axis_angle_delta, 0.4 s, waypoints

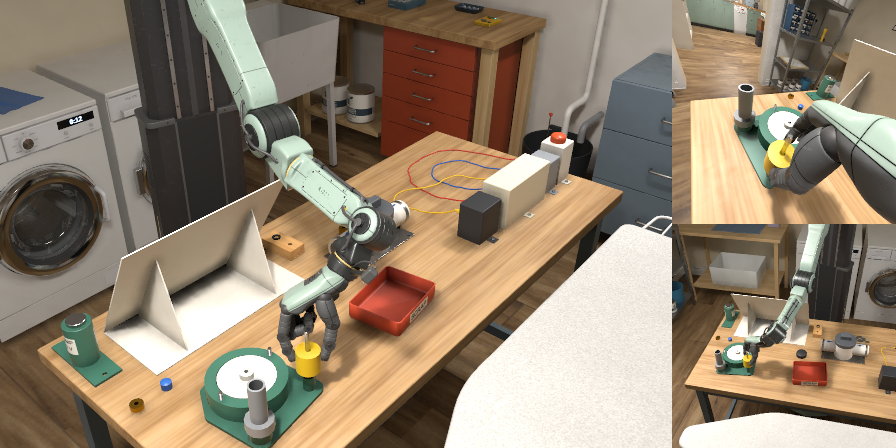R 685 -94 943, 28 -16 -95, -50 -87 0, 24, tips 19 26 148, 20 84 150, 8 54 76, -13 52 67. Base. Camera 1539 -531 1819, -73 43 -53, 51 86 -1

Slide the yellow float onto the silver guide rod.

position: 0.0 0.0 -1.6; rotation: 0.86 0.49 0.16 0.6; gripper: 0.9; thumb: 0.1 1.5 -0.3; index: 0.2 -1.4 -0.3; middle: 0.0 0.0 0.0; ring: 0.0 -0.1 0.1
base: -0.1 0.0 0.0
